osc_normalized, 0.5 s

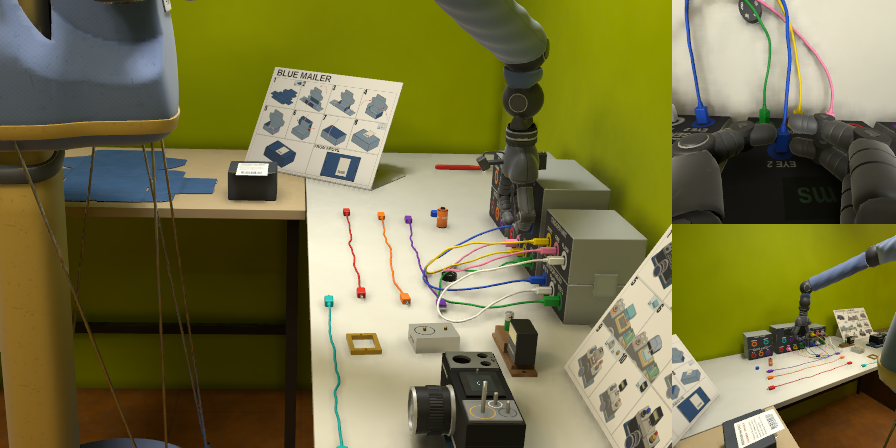R 824 -300 92, 8 6 -99, 17 98 8, 13, tips 0 -20 158, 15 14 159, -15 18 159. Base. Camera 89 -1874 640, 21 93 -31, 98 -22 3

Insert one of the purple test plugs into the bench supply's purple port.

[0.000, 0.000, 0.000, 0.000, 0.000, 0.000, 0.67, 0.000, -0.002, -0.003, 0.000, 0.002, -0.003, 0.000, 0.001, -0.003, -0.002, 0.001, -0.001]
